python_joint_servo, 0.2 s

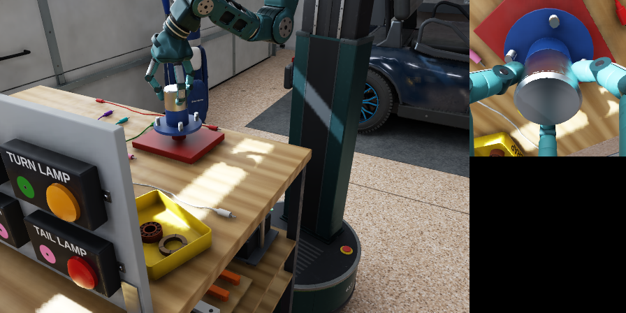R joints 3 15 102 -30 -88 -138, 492 -76 978, 1 -1 -100, -62 79 -1, 50, tips 0 -33 151, 29 17 151, -28 16 151. Torso joints 805. Base. Camera 1040 665 1308, -63 -61 -49, -70 72 0
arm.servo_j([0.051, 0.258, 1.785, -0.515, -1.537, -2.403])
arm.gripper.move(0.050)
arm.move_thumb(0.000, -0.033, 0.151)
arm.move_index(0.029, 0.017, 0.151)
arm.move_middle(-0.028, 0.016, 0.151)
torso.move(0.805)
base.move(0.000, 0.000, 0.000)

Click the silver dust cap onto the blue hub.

arm.servo_j([0.054, 0.256, 1.781, -0.511, -1.540, -2.405])
arm.gripper.move(0.035)
arm.move_thumb(0.000, 0.009, 0.127)
arm.move_index(-0.020, -0.011, 0.112)
arm.move_middle(0.019, -0.011, 0.113)
